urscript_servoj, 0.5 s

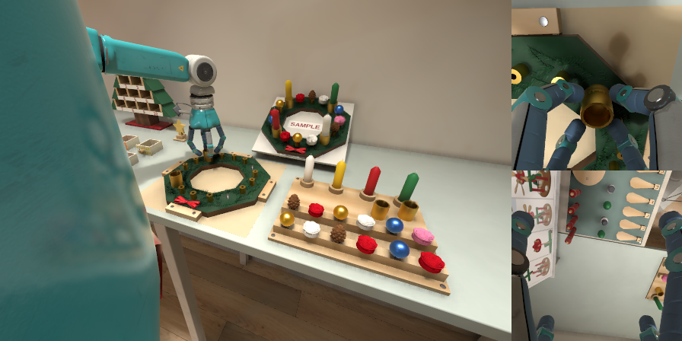R joints 101 56 -72 74 -74 104 133, 520 -255 407, 0 0 -100, 0 100 0, 126, tips 0 -73 123, 72 0 123, 0 72 123, -72 0 123. L joints 0 73 -10 82 -106 79 74, 324 632 37, -1 0 -100, 20 98 0, 34, tips 0 24 123, 24 0 123, 0 -24 123, -24 0 123. Torso joints 553. Base. Head 57 31. Camera 125 75 313, 47 72 -51, 83 -55 0
servoj([1.7626, 0.9696, -1.2653, 1.2976, -1.2924, 1.8206, 2.3143]) # right
rq_move(0) # right
set_thumb([0.000, -0.073, 0.123]) # right
set_index([0.072, 0.000, 0.123]) # right
set_middle([0.000, 0.072, 0.123]) # right
set_ring([-0.072, 0.000, 0.123]) # right
servoj([-0.0043, 1.2752, -0.1672, 1.4362, -1.8492, 1.3704, 1.2867]) # left
rq_move(185) # left
set_thumb([0.000, 0.024, 0.123]) # left
set_index([0.024, 0.000, 0.123]) # left
set_middle([0.000, -0.024, 0.123]) # left
set_ring([-0.024, 0.000, 0.123]) # left
set_torso([0.553])
set_base([0.000, 0.000, 0.0000])
set_head([0.9881, 0.5395])

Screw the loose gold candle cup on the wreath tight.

servoj([-0.0192, 1.2046, -0.0689, 1.4410, -1.9293, 1.4405, 2.2988]) # left
set_index([0.023, 0.000, 0.123]) # left
set_base([0.000, 0.000, 0.0004])
set_head([0.9871, 0.5396])
